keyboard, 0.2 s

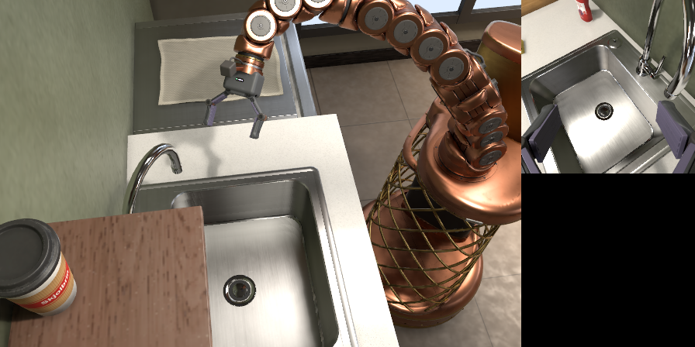R -74 855 673, -28 60 -75, -92 7 39, 96. Camera 2089, -1 83 55, 100 1 0

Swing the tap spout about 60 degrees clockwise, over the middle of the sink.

> a43 f4 w8 i3 e7 j2
